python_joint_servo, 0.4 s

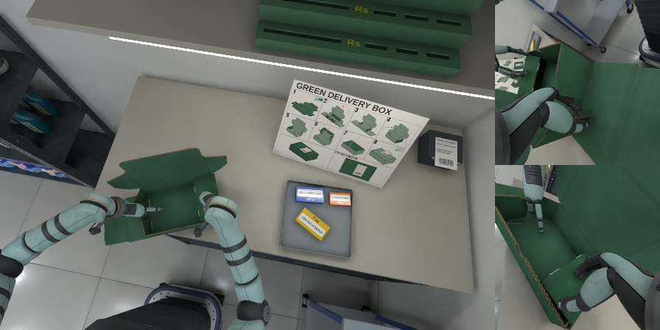R joints 47 24 -17 90 82 -110 33, 544 -124 932, -16 -2 -99, 76 64 -14, 47, tips 15 9 105, 18 69 105, 4 68 104. L joints 47 39 -41 98 82 -86 -15, 509 125 870, 28 25 -93, -11 97 23, 34, tips 13 -33 105, 18 -42 100, 4 -117 96. Torso joints 268. Base. Camera 384 -277 1861, 34 6 -94, 19 -98 1
right.servo_j([0.826, 0.425, -0.305, 1.569, 1.424, -1.919, 0.573])
right.gripper.move(0.047)
right.move_thumb(0.015, 0.009, 0.105)
right.move_index(0.018, 0.069, 0.105)
right.move_middle(0.004, 0.068, 0.104)
left.servo_j([0.818, 0.679, -0.721, 1.708, 1.438, -1.500, -0.264])
left.gripper.move(0.034)
left.move_thumb(0.013, -0.033, 0.105)
left.move_index(0.018, -0.042, 0.100)
left.move_middle(0.004, -0.117, 0.096)
torso.move(0.268)
base.move(0.000, 0.000, 0.000)

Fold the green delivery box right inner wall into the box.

right.servo_j([0.979, 0.417, -0.373, 1.363, 1.602, -2.086, 0.218])
right.gripper.move(0.046)
right.move_thumb(0.012, 0.010, 0.104)
right.move_index(0.018, 0.069, 0.106)
right.move_middle(0.003, 0.069, 0.105)
left.servo_j([0.824, 0.678, -0.727, 1.706, 1.438, -1.511, -0.255])
left.gripper.move(0.019)
left.move_thumb(0.016, -0.046, 0.099)
left.move_index(0.017, -0.029, 0.091)
